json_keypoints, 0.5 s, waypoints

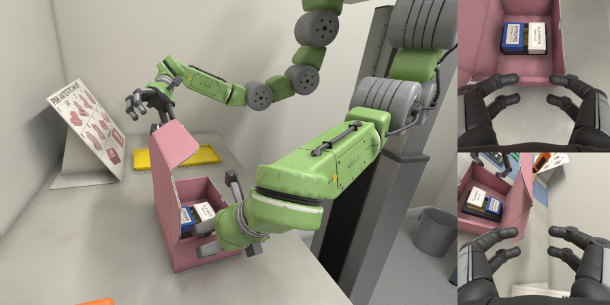R 634 -18 217, 29 83 -48, 74 12 66, 43, tips 18 -30 130, 18 29 130, -18 30 130, -18 -30 131. L 488 260 63, 11 -61 -78, -99 -17 -1, 43, tips 19 29 131, 18 -29 130, -18 -29 131, -18 29 131. Base. Camera 598 630 410, -26 -89 -39, -97 25 7
{"right": {"points": [599.0, -117.8, 274.3, 610.5, -22.0, 196.3, 657.0, -14.3, 238.0], "thumb": [18.1, -29.6, 130.4], "index": [18.4, 29.3, 130.2], "middle": [-18.4, 29.7, 130.4], "ring": [-18.4, -29.7, 130.8]}, "left": {"points": [474.9, 334.1, 157.1, 457.5, 255.0, 63.1, 519.3, 265.6, 63.7], "thumb": [18.5, 29.4, 130.6], "index": [18.4, -29.3, 130.4], "middle": [-18.4, -29.2, 130.7], "ring": [-18.4, 29.0, 130.7]}, "base": [0.0, 0.0, 0.000]}

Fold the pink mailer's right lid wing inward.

{"right": {"points": [670.0, -125.8, 244.2, 655.0, -35.0, 160.9, 712.2, -25.1, 185.1], "thumb": [18.1, -29.4, 130.3], "index": [18.4, 29.8, 130.1], "middle": [-18.4, 30.3, 130.3], "ring": [-18.4, -29.8, 130.7]}, "left": {"points": [474.7, 332.2, 149.2, 448.6, 252.1, 55.3, 525.3, 265.3, 55.0], "thumb": [18.4, 33.2, 133.4], "index": [18.4, -40.3, 135.4], "middle": [-18.4, -29.5, 130.2], "ring": [-18.4, 29.4, 130.1]}, "base": [0.2, 0.2, 0.000]}
